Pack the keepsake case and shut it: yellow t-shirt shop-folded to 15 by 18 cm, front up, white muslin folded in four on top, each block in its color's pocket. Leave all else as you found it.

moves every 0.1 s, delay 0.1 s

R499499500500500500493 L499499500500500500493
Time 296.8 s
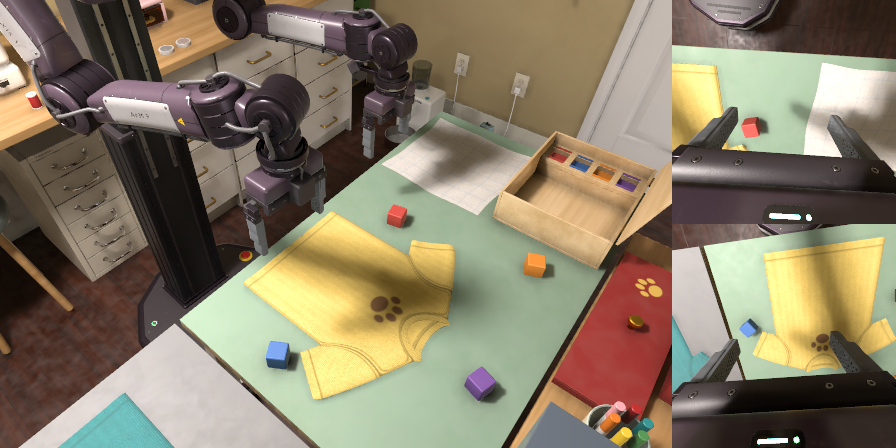C546 R481634376500600500568500574110e399596413 L526654459500600500568500574110e447600504

R497502502499500499500 L499499496500499500500
R495507504499500498486 L500498489500498499486
R492512507498500498500 L500497482499496498500
R491514509497500497479 L501497477499495498487
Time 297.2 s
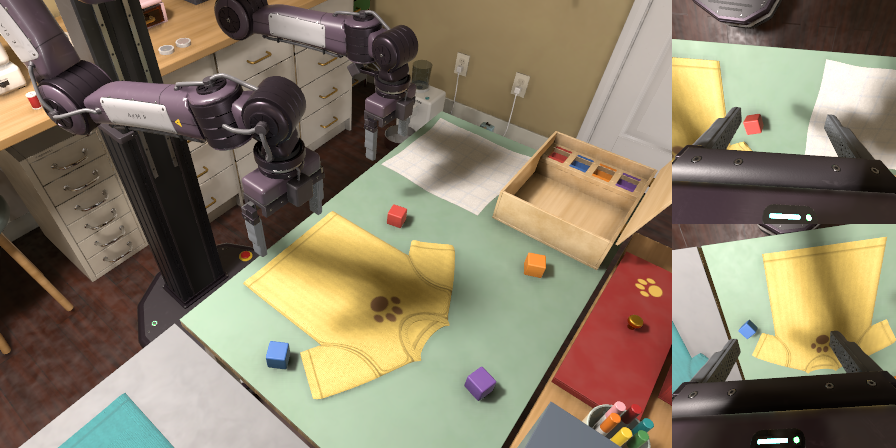C546 R479636377501600499568500574106e398596414 L526653456501600500566500575096e449600504

R490514511497500497500 L502497471499494497500
R489513512497500497493 L502496466498493497493
R489510513498499497500 L502496463498492497500
R489507515498498497493 L502496460498492497493
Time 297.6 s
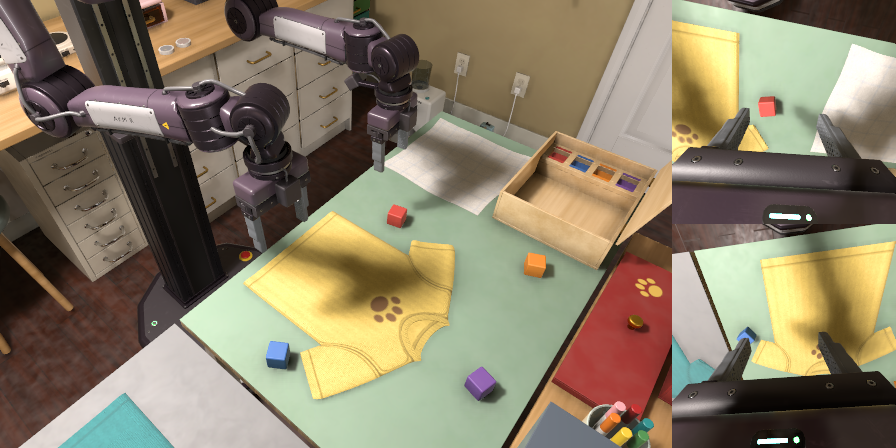C546 R476642382506600494567501574082e389599415 L527652443505600498558499581082e454600503

R488505517498495497500 L503495458498492496500
R487505519499492497493 L503495458498491496493
R486505522499490497500 L503495458498491496500
R486505523499489497493 L503495457497491496493
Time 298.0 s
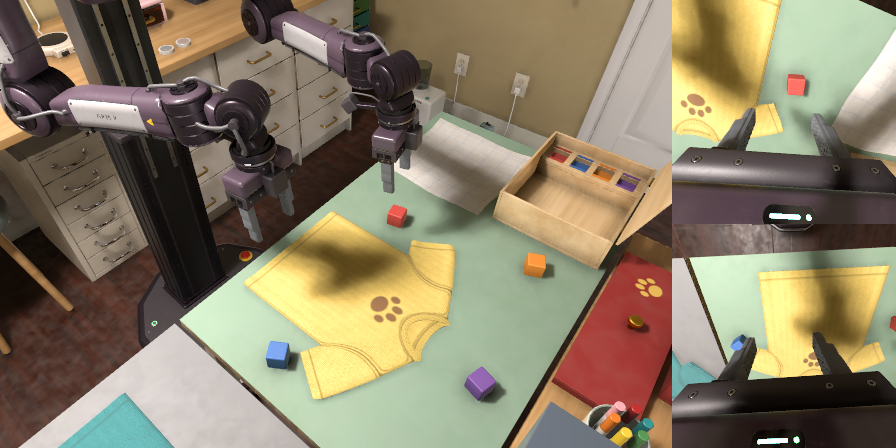C546 R471644390511599493560499580068e379600418 L529651424510599497546498589068e463599497

R486504523499488498500 L503495459497492497500
R486503524498487498493 L502495460498492497493
R487503523498487498500 L502495463498493497500
R487503521499487498493 L502495467498493497493
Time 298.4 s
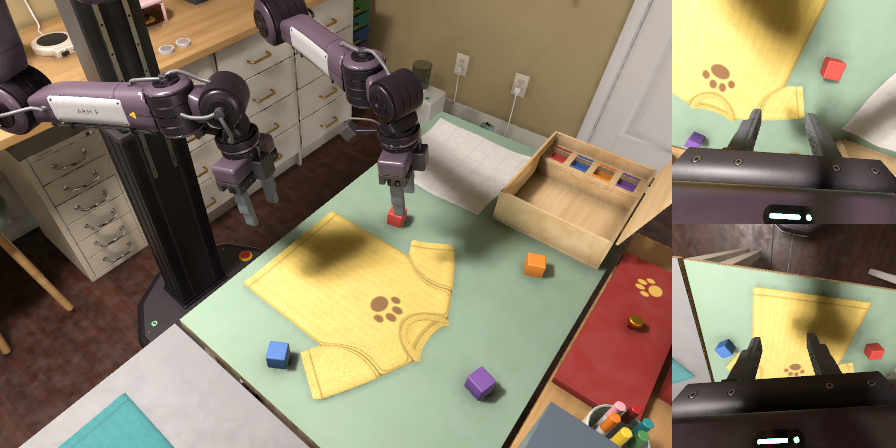C546 R465646400516598492544500590054e369600420 L530649406516599496535499594054e471595486

R489502519500488498500 L502496472498494497500
R491502517500490498493 L502497477498495498493
R493501514499492499500 L501497483499497499500
R495501509499495499500 L500498489499498499500
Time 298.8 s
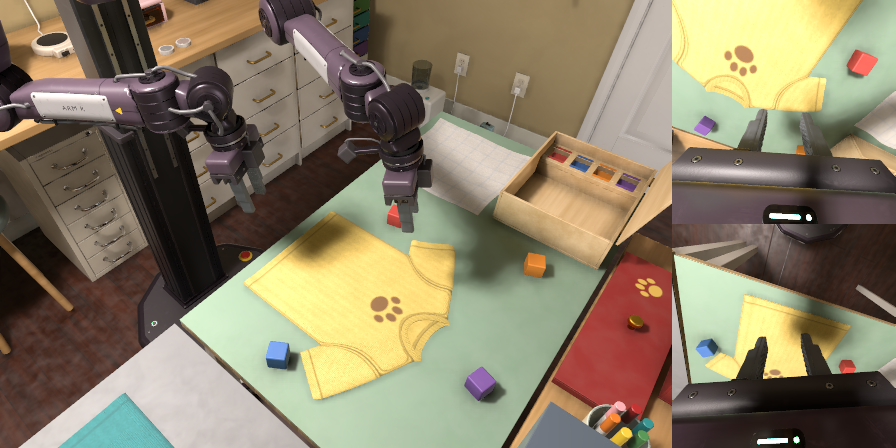C546 R461647408520598494529500596040e361599421 L531648394519598495526500597040e475590476

R498500505500497499500 L500499495
L499499499
hold
R499500501
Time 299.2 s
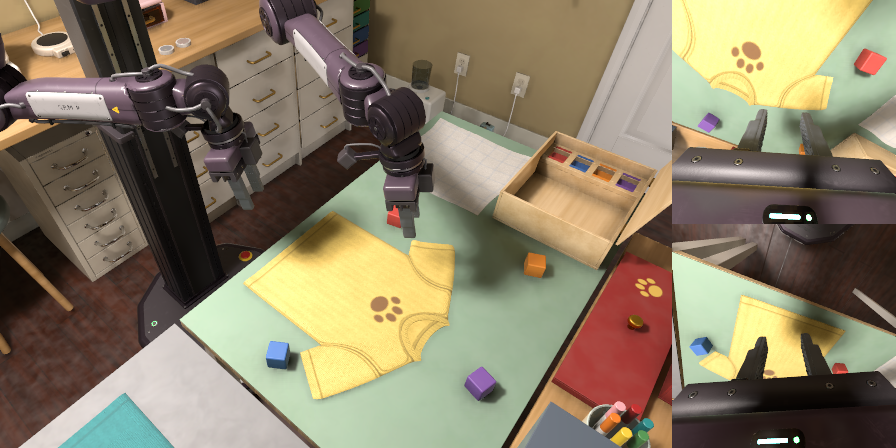C546 R460648410521598495525500597040e359599420 L531648391520598495525500597040e476589474

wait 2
R499499501
L499498502
hold
L499499501
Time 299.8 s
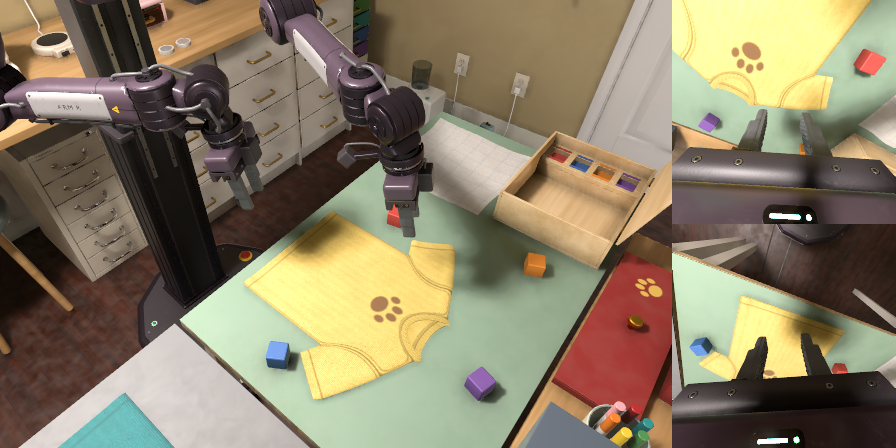C546 R460648410521598495525500597040e359599420 L531647392520598495525500597040e476589474

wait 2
L499499501 B500501499
R499499501 B502505491
B505513477
B509522462
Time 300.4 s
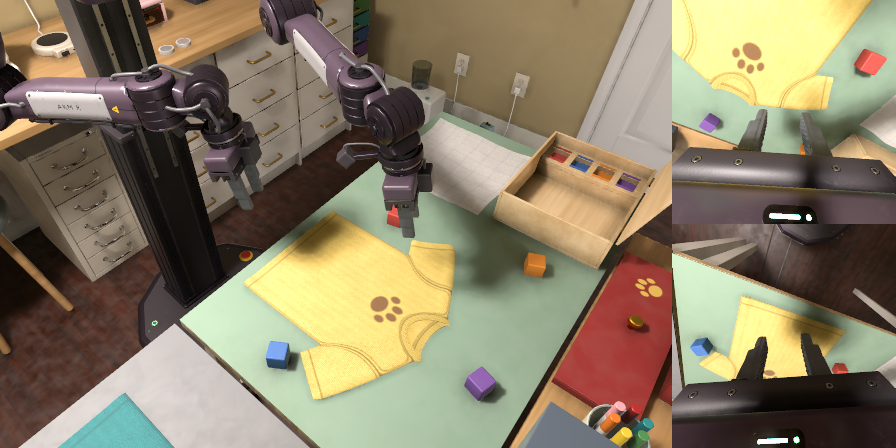C546 R460648409521598495526500597040e359599421 L531647391520598494526500597040e477589474

B512530450
B515536441
B516540434
B518541429
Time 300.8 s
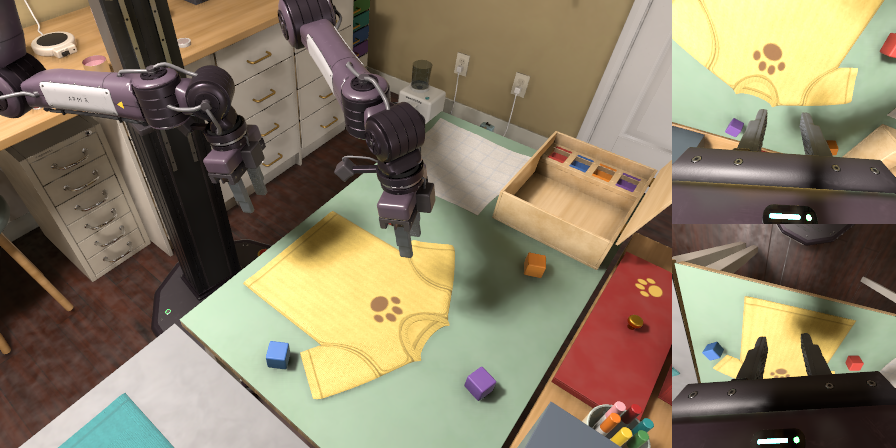C546 R462648407520598492540500592040e364599432 L529648378519598492540500592040e488589468

B518541429
B517539432
B515535439
B512530449
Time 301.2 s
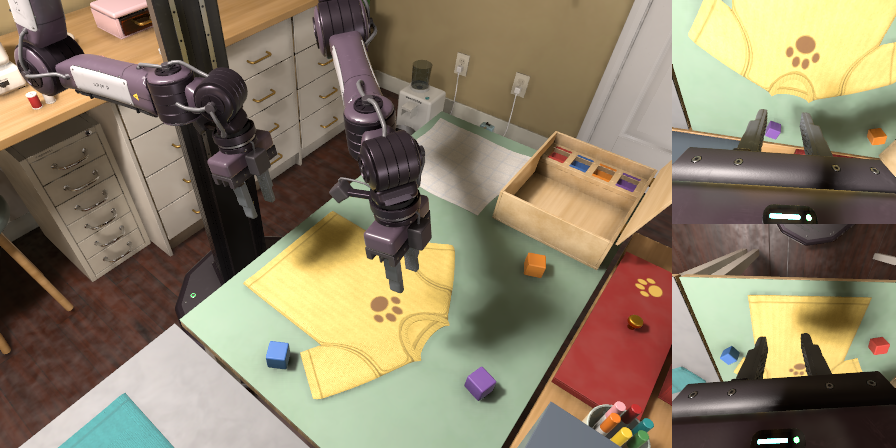C546 R465648403517598488558500581040e374599449 L524648360517598488558500581040e502589456

B509523462
B506514475
hold
hold
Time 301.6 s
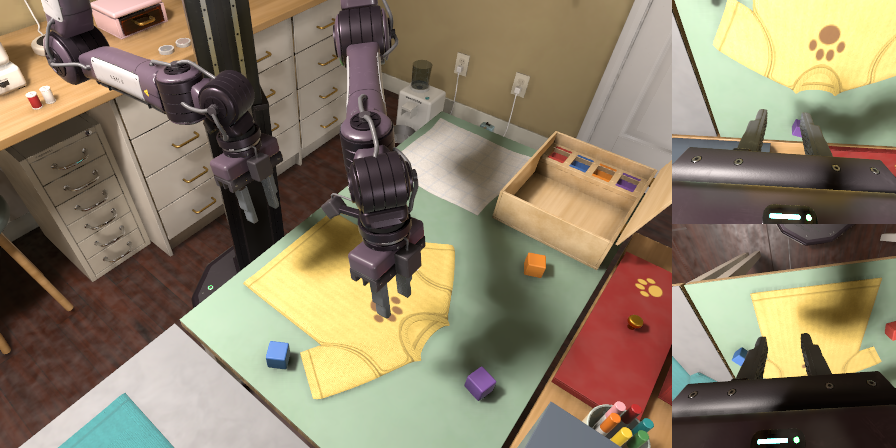C546 R466647400515598486568500574040e381599457 L520648350515598486568500573040e509589449

hold
hold
hold
hold
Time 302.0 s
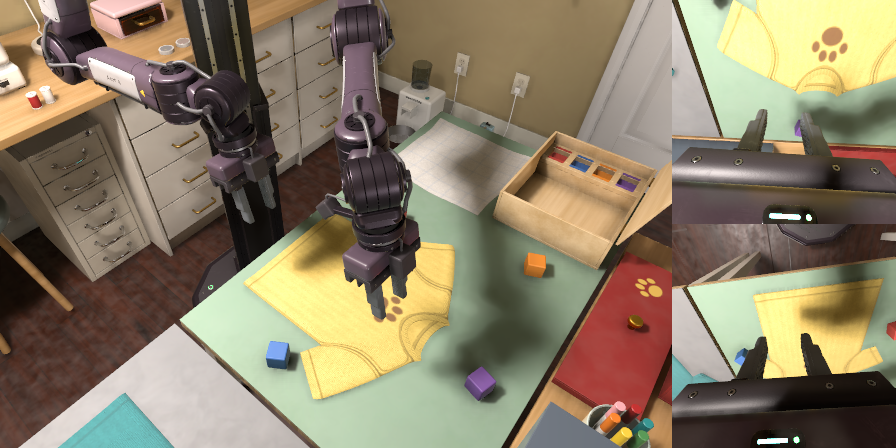C546 R464647400516598486568500573040e381599457 L518647350515598486568500573040e509589449

hold
hold
hold
hold
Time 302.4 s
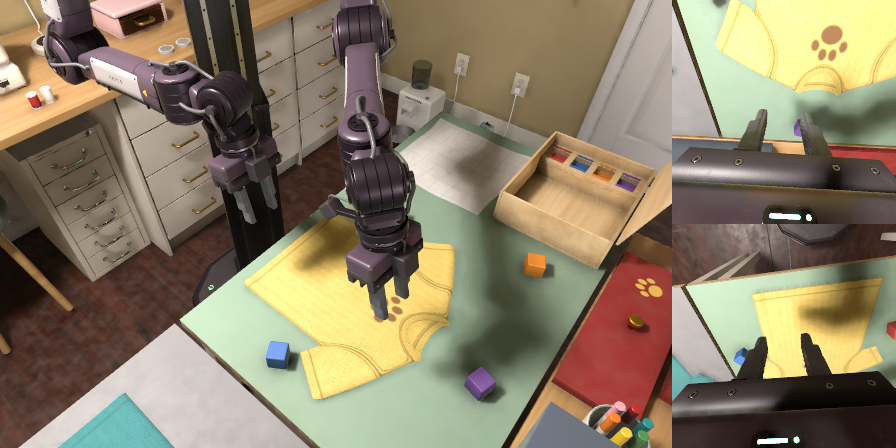C546 R465648399516598486568500573040e381599457 L519648350515598486568500573040e509589448

hold
R500504501e502505500 L500504501e500503498
R500512501e503513500 L500511501e500511498
R500519501e502519500 L500518501e500518498
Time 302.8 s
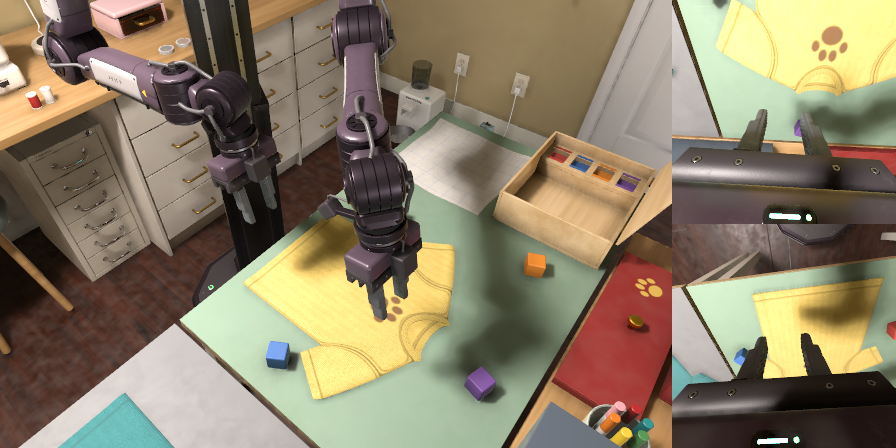C546 R465648400516598486568500573040e381599457 L519648350515598486568500573040e509590448

R500524500e501521499 L500524501e499520497
R500525501e501521498 L500525501e499519497
R500522501e501520499 L499521501e499519498
R499520501e502520500 L500519501e500519498
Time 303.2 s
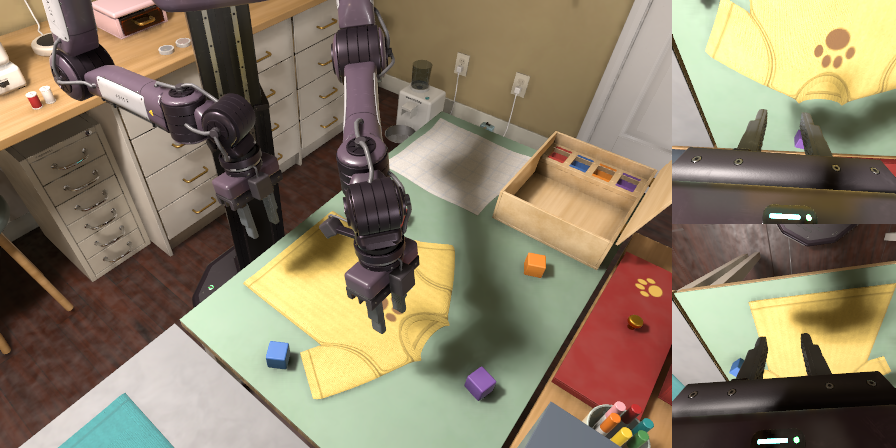C546 R465658400516598486568500573040e381608456 L519659350515598486568500573040e509598448

R499519502e502521500 L500519501e500519498
R500519501e502521500 L500519501e500519498
R500516501e503521501 L499516501e500519498
R500510501e504518502 L500509501e500516498
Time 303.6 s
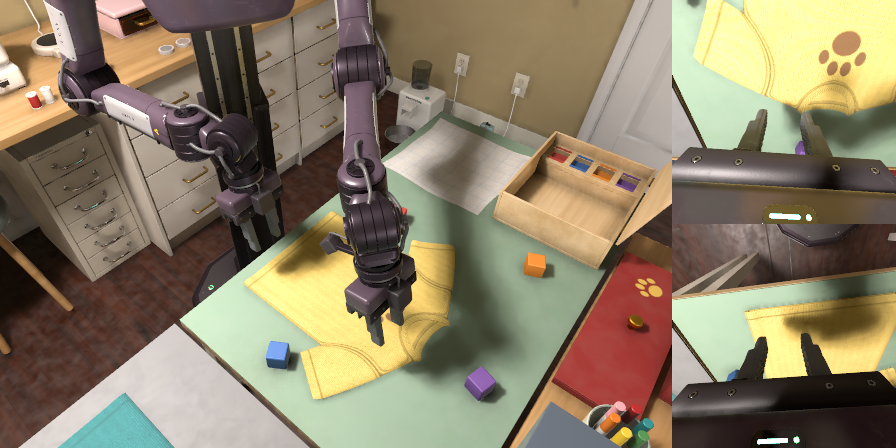C546 R465667400516598486568500573040e380617456 L519668350515598486568500573040e509607448

L500502501
hold
hold
hold
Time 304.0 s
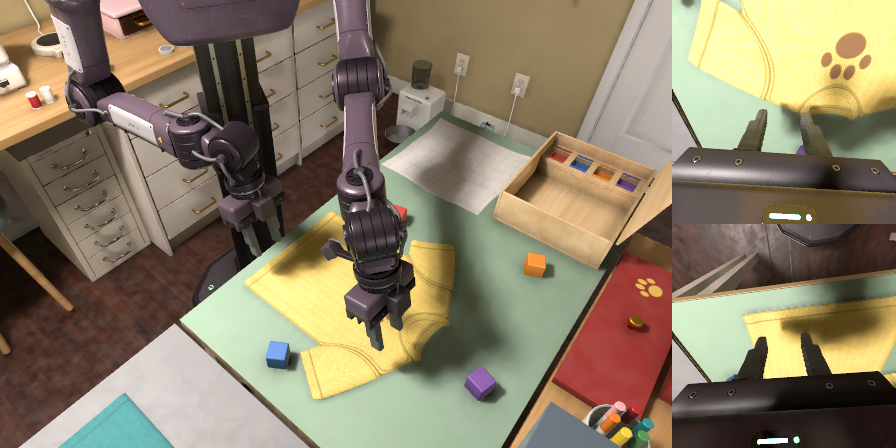C546 R465670400516598486568500573040e381621457 L519670350515598486568500573040e509612448

hold
R500503500501500501500 L501503501501500501500
R500507499501499502500 L502507501501499502500
R501510499502499502500 L502510500502499502500
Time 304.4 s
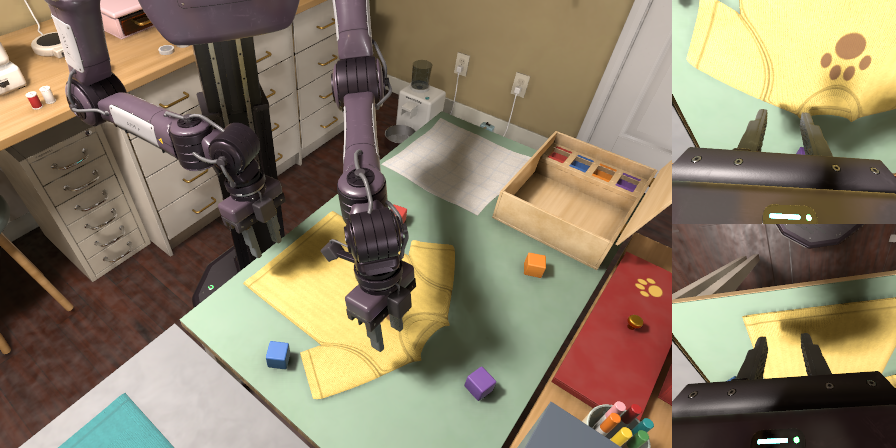C546 R465671399515598487568500574040e381621457 L519671350514598487568500573040e509611448

R501513499503499503500 L502512500502499503500
R500514499503499503500 L503514500502499503500
R500514498502499503500 L504515501503499503500
R500514498502499503500 L503513500503499503500
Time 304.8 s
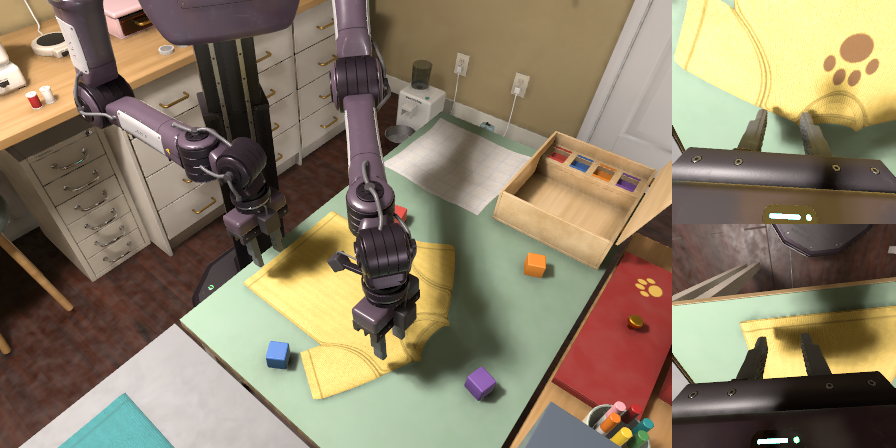C546 R465677398511599491566500575040e385622456 L520677349510599490567500575040e508609445

R500513499502499503500 L502513501502499503500
R500511499502499502500 L501511501501499502500
R500509500501500501500 L501508501501499501500
R500507501500500501500 L500505501
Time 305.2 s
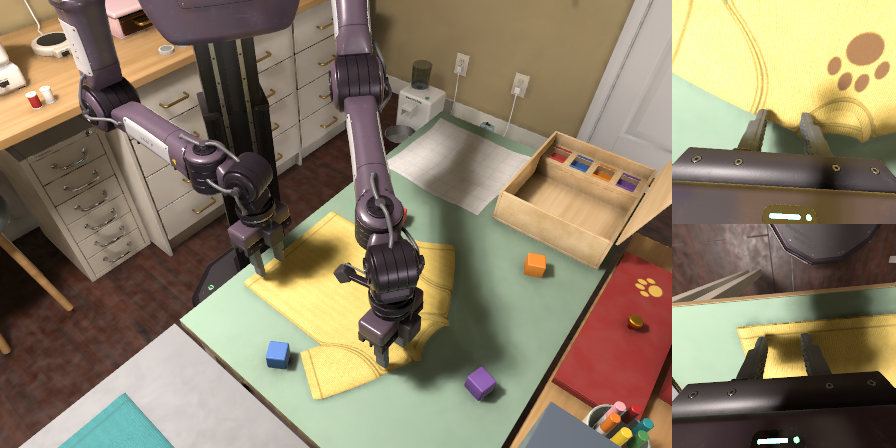C546 R465683397507600494565500576040e388623453 L521683349507600494565500576040e508606441

R499505501 L500504501
R499504501 L500504501
R500504501 L500503501
R500503500 L499503502
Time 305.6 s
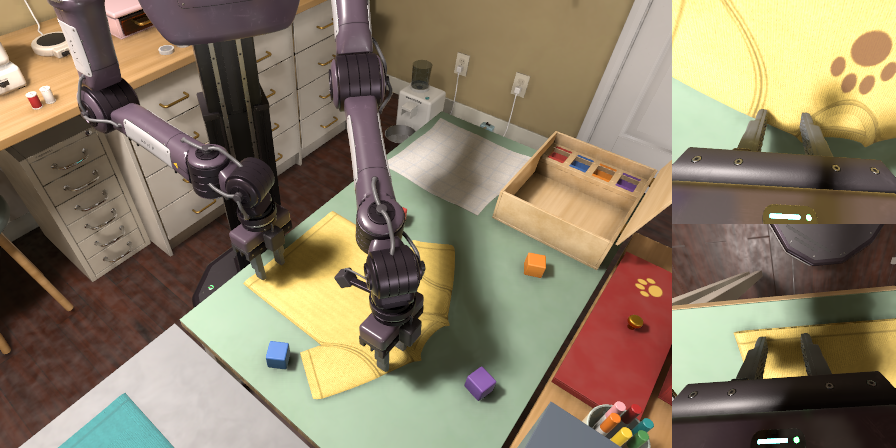C546 R465685398506600494565500576040e388623452 L522685349506600494565500576040e508605439

R500502501 L499502502
R500502501
L500502502
R500502501
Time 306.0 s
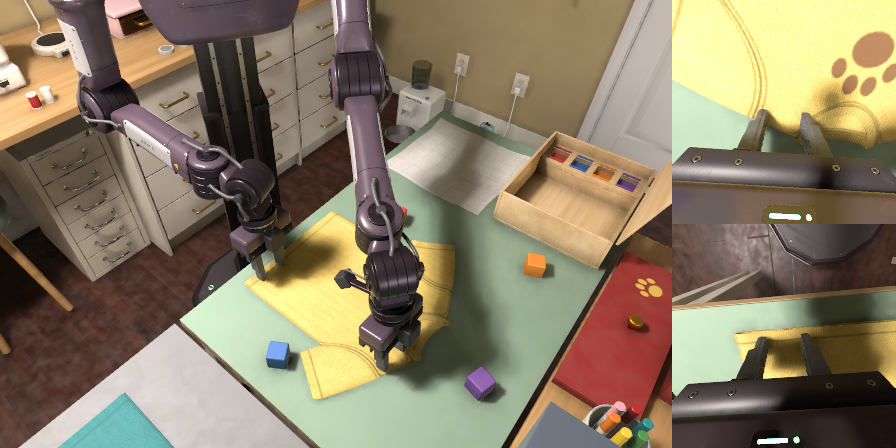C546 R465686397506600494565500576040e388623452 L521686349507600494565500576040e508604439

hold
hold
R500502501500500500490 L500502501500500500490
R500502501500500500490 L500501501500500500490
R500502501500500500490 L500501502500500500490
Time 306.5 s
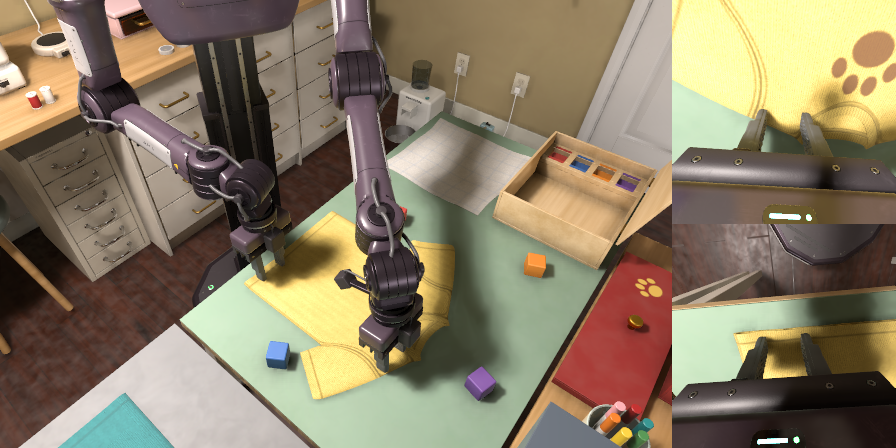C546 R465686397506600494565500576040e388623452 L522686349507600494565500576040e508604438

hold
L500501502500500500496
L500501502500500500503
R499502501500500500503
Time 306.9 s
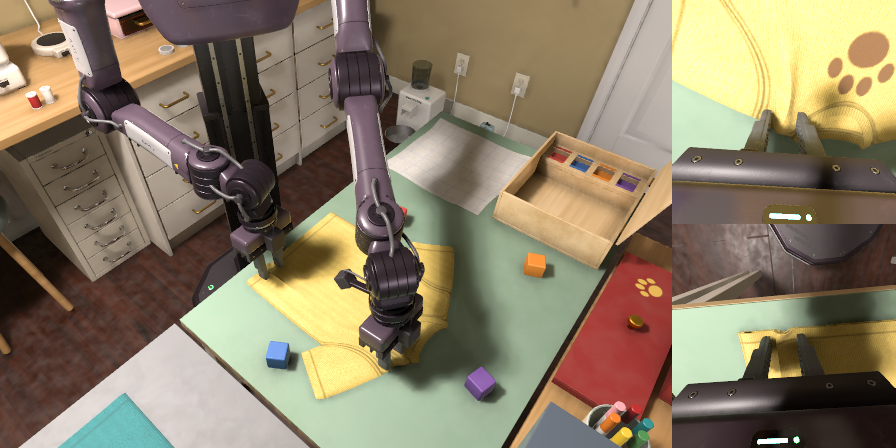C546 R466686397507600494565500576030e388623452 L522686349507600494565500576032e508604438

hold
R500502502500500500490 L500501502500500500490
R501502503500500500490 L501501503500500500490
R501502504500500500490 L502501505500500500490
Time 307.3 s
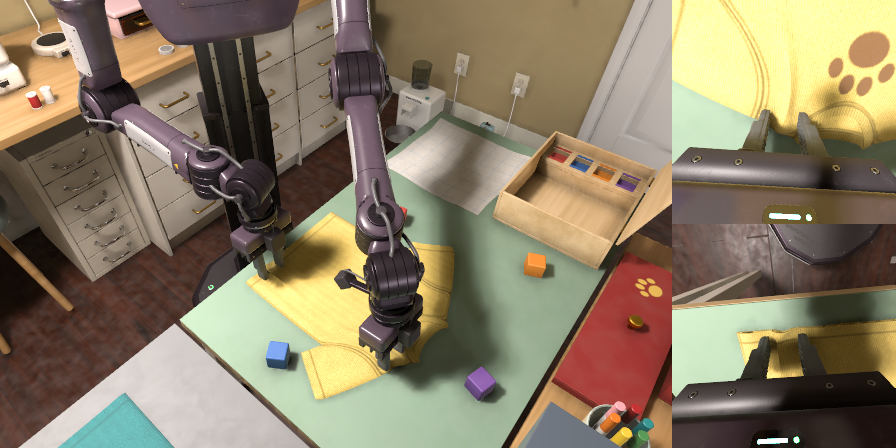C546 R466686398507600494565500576033e388623452 L521686349507600494565500576033e508604438

R502502505500500500490 L503501506
R502502505500500500490 L504501506
R502502505 L503501505
R502502505500500500490 L503501505
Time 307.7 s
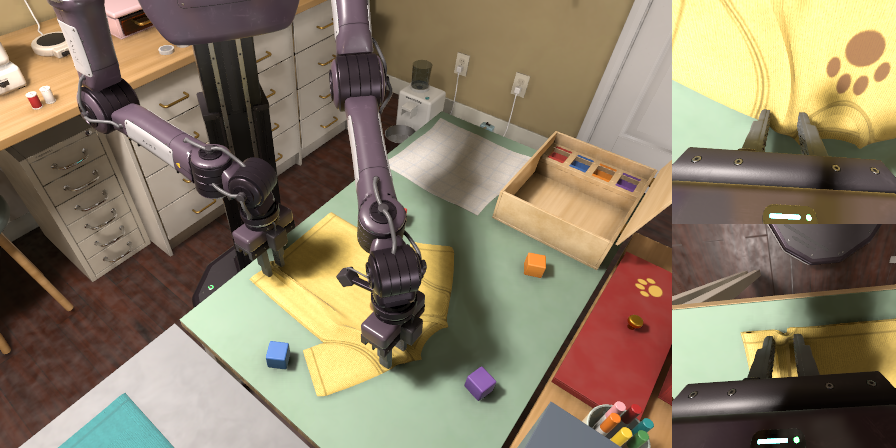C546 R467686399507600494565500576022e388623452 L523686350506600494565500576033e508606440

R502502504500500501492 L503501506500500500490
R502502504500500500493 L503501506500500500490
R502502505 L503502505500500500491
R501502505 L503501504500500500494
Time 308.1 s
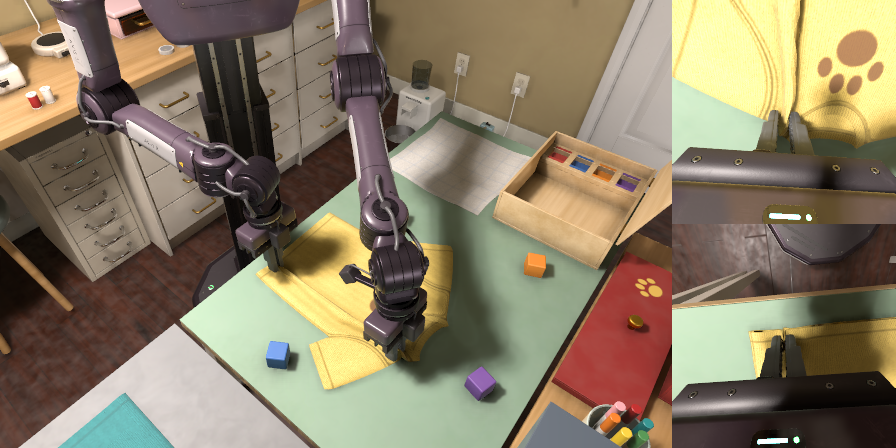C546 R468686400507600494566500575004e388623451 L523686352506600494566500576008e508607442

L503501504
R500502502
hold
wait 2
R501500503 L502499503
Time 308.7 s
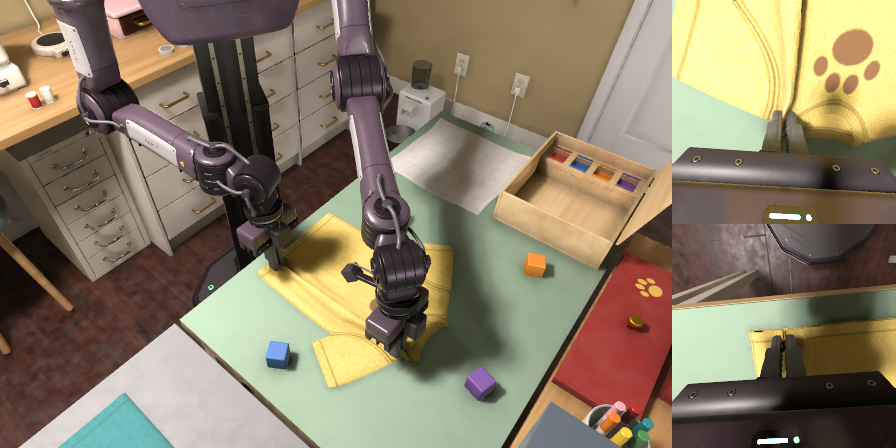C546 R468686400507600494566500576004e388623451 L524686352506600494566500575005e509607442

R501498504 L503497505500499499500
R502496505 L503494506499499499500
R503493505499499499500 L503491506499500499500
R504491506498499498500 L504489506499500498500
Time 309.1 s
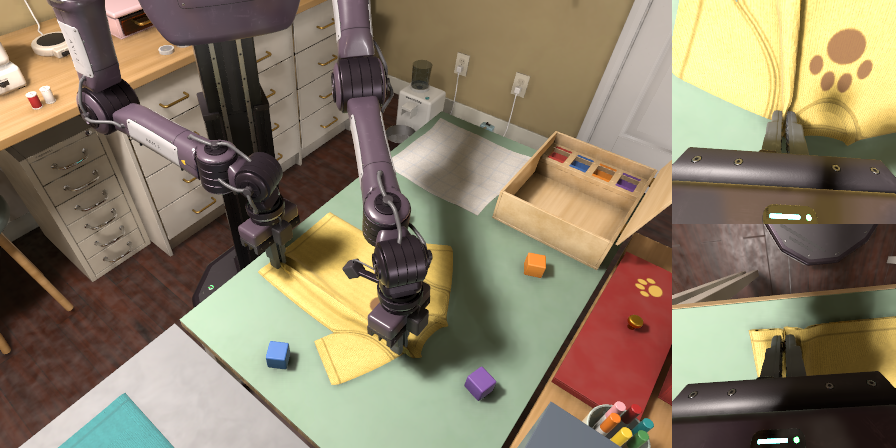C546 R469685402507600494565500576004e388623451 L525684354507600493565500576005e509609445

R504491506 L505488507499499498500
R504490506499499499500 L506487508498499499500
R505489506499499498500 L506487509499499499500
R505489508499499498500 L508486511499499498500
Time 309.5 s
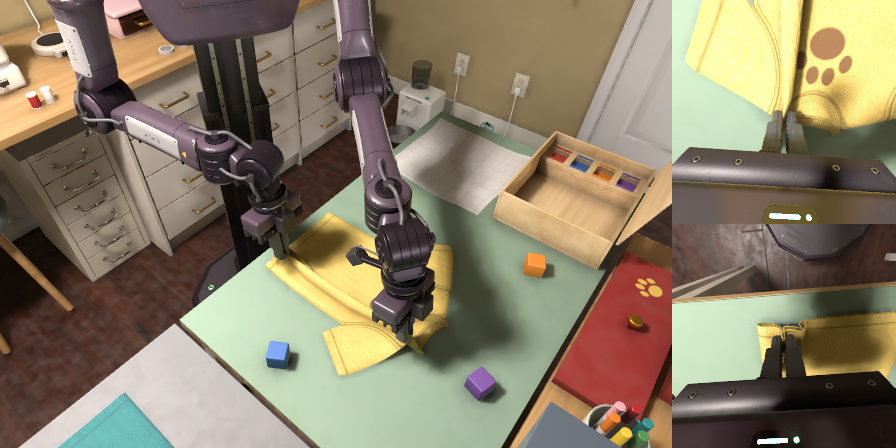C546 R471680404509599492564500577004e387622451 L528679356509599491564501577005e510612450

R507488509498498498500 L509484512498498498500
R508487510498498498500 L510483514498498498500
R508487510498499498500 L511482514499498497500
R508487510499498498500 L511482514499498498500
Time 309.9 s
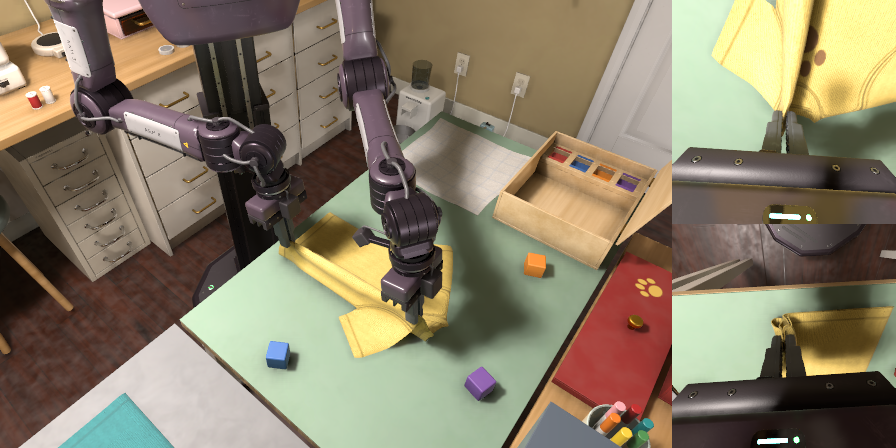C546 R475675408513599490563500578004e386622451 L532672362513599489562501578005e512615457

R507487510499498498500 L511483514499498498500
R507488510499498498500 L510485513499499498500
R507489509499499498500 L509485512499499498500
R507489509499499499500 L508486512499499499500
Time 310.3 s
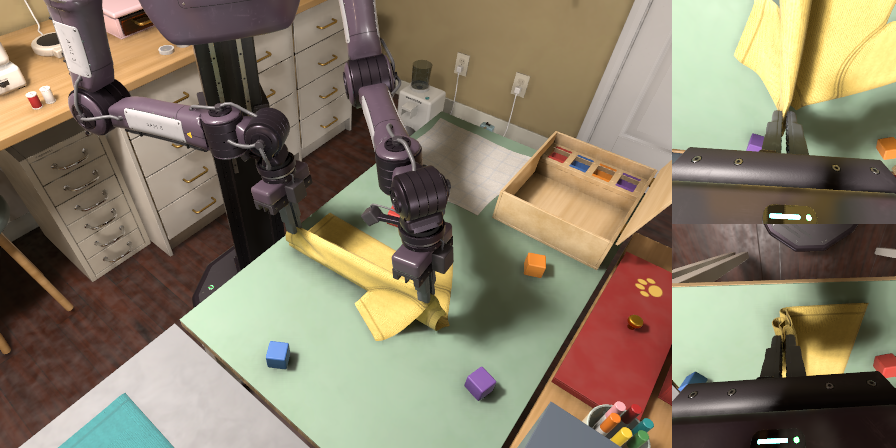C546 R478670412516598488560500580004e385622450 L537665367516598488561500580005e515618463

R507490509499499499500 L508486512499498499500
R507490509499499499500 L508487512
R507489509499498499500 L509486512500499499500
R507489509 L509487512499499498500
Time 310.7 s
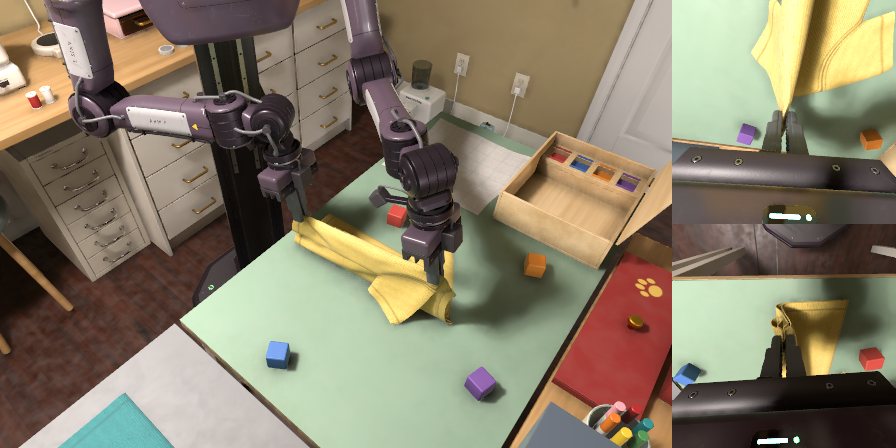C546 R481665415517598487559500581004e386622448 L541659372517598487559501581005e516619467

R507490509499499499500 L508487511
R506491508499499499500 L507487510500499499500
R505492508500499499500 L507489510500499499500
R505493507500499499500 L506491509
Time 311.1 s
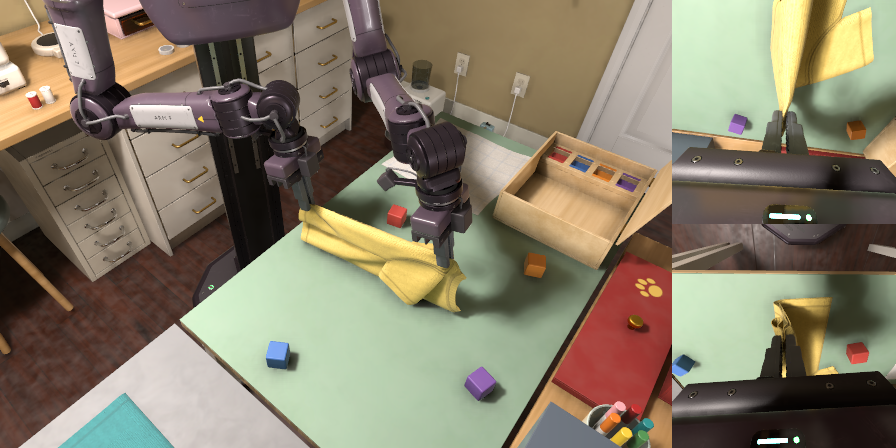C546 R485661419519597486558501582004e387622446 L545654377519597486558500582005e518619471

R504494506 L505492507500499500500
R502495504 L503493505
R501496503 L501496504
L500498502499500499500
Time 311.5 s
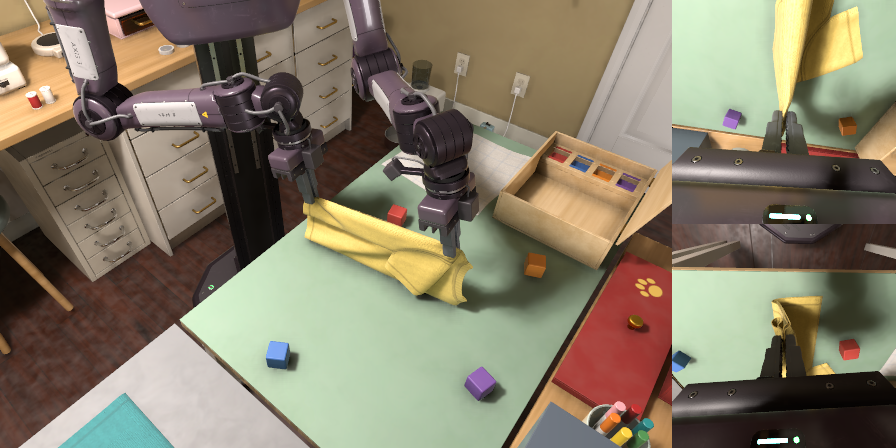C546 R487659421519597486557500582004e389623446 L547651379519597486557500582005e519619473

hold
hold
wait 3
L498499500
hold
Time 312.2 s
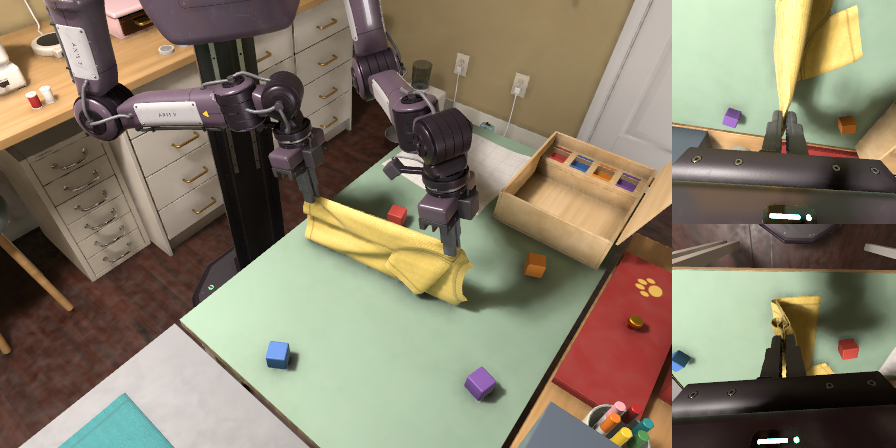C546 R487659421519597486557500582004e389623446 L547651379520597486557500582005e519620473

hold
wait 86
R499501501e503500504 L499501501
R499503500e503500504 L499504500501500500500
R498504499e502500503 L498505500501500501500
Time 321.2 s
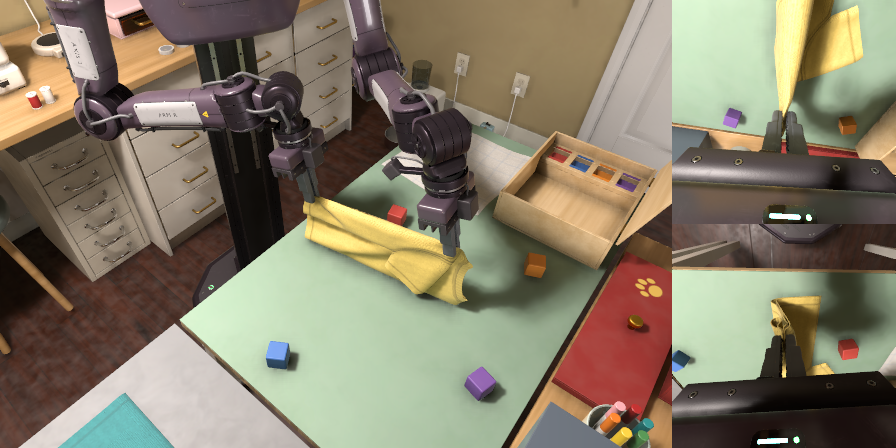C546 R487659421520597486557500582004e389623447 L547651379520597485557500582005e519619473

R497505499e501500502 L498505499
R497504499501500500500e500500504 L496505498
R496503498 L494504496501500499500
R495503496502501499500 L493503493502501499500
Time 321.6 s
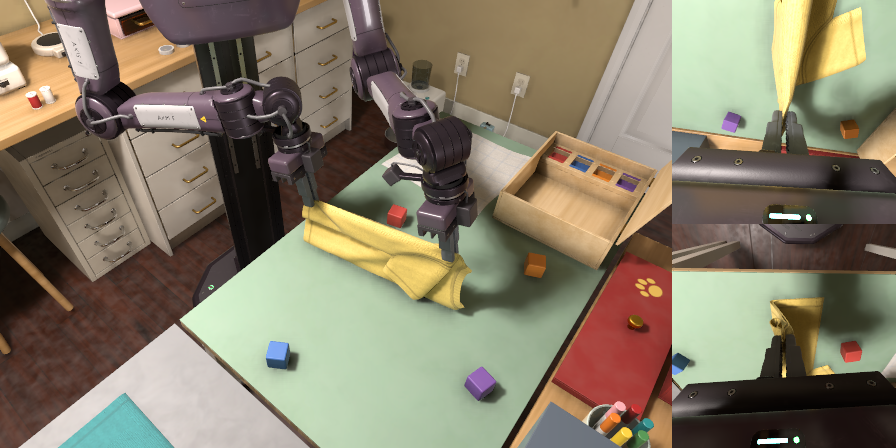C546 R486661420519597487557500582004e389622447 L546654378519597487557500582005e518619473

R493503495502501499500 L492502491502501499500
R493502495502501499500 L491502490502501499500
R493503495502501499500 L491504491502501498500
R494504495502501499500 L491506492502501499500
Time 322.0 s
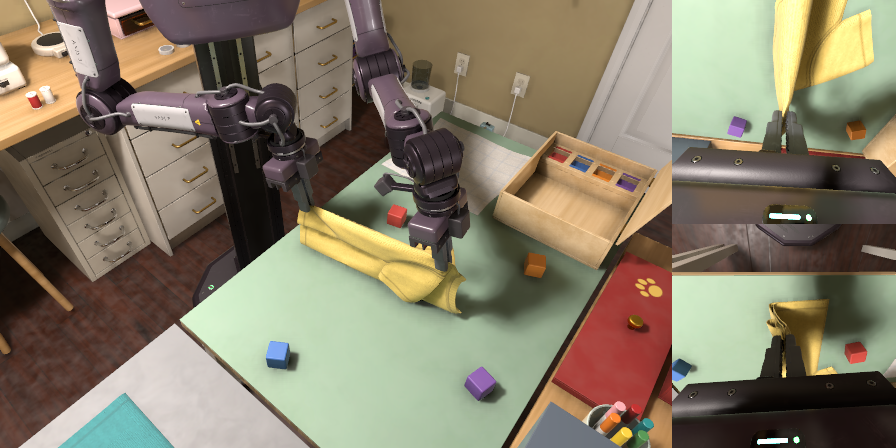C546 R484662418520597489558497581004e388622451 L543656375521597489558496581005e520618469

R495506495502501499500 L492507492502501499500
R495507496502502499500 L492509492502502500500
R494508496503502499500 L492512492502501500500
R494508495503501500500 L492513493503501500500
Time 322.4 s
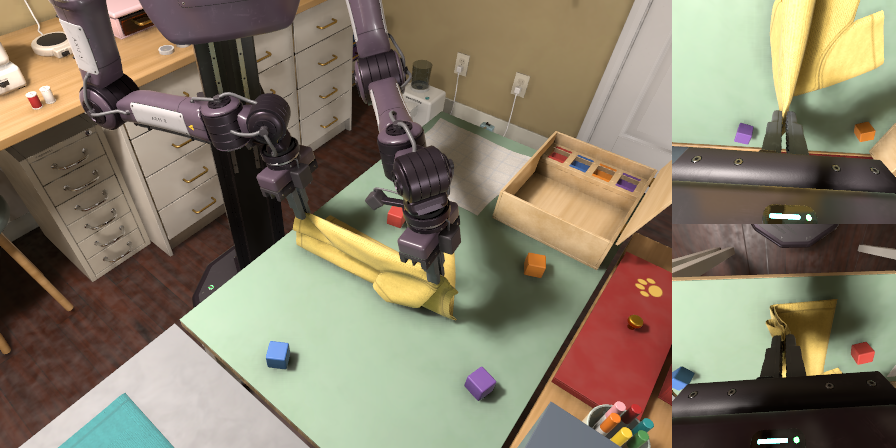C546 R482665416522597492560493580004e388622455 L540659371522597492559493580005e520617464

R494508496502501500500 L493513493503501499500
R495508496502501500500 L493513493502501499500
R495509496502501500500 L492513493502501500500
R495508496502501499500 L492512493502501500500
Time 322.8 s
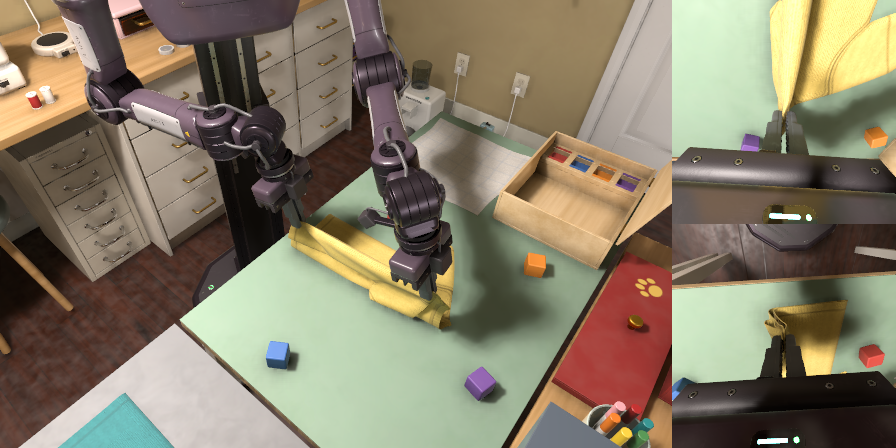C546 R480669413522598496561490579004e390622459 L537666367523597496560489579005e519615460

R495506496502501499500 L493511493502501499500
R494506496502501499500 L493510493502501499500
R494507495502501499500 L493510493502501499500
R495507495502500499500 L493510493
